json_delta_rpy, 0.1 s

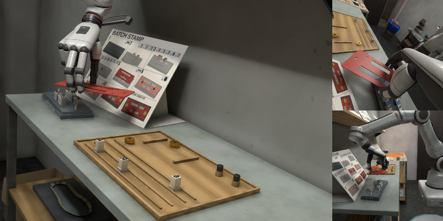R 515 52 113, 3 -5 -100, -78 -63 1, 86, tips 20 12 177, 33 119 178, 9 119 178, -14 61 79, -31 59 72. Base. Camera 15 -1037 388, 58 76 -27, 81 -58 12

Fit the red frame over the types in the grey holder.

{"arm": {"position": {"x": -2.8, "y": 19.3, "z": -0.8}, "rotation": {"roll": -0.1, "pitch": -0.1, "yaw": -6.1}, "grip": 0.52}}
